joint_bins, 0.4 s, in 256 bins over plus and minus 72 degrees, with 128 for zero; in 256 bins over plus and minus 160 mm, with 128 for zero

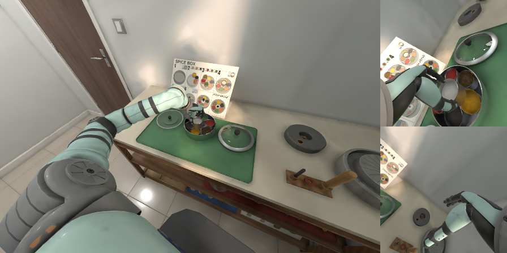R joints 139 58 -90 77 -110 104 -164, 524 -138 536, 0 0 -100, 100 0 0, 81, tips 13 -10 103, 18 89 104, 3 90 105. L joints 37 62 -27 106 81 -76 39, 525 282 111, -1 -1 -100, -93 37 1, 33, tips 13 -8 104, 13 -70 105, 6 -37 54. Torso joints 261. Base. Head 32 42. Camera 120 46 568, 56 39 -73, 52 -85 -6

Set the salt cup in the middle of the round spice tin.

128 128 128 128 128 128 128 255 128 128 128 128 128 128 128 128 128 134 122 126 115 128 129 120 57 128 128 128 128 128 128 128 128 128 129 128 128 128 128 128
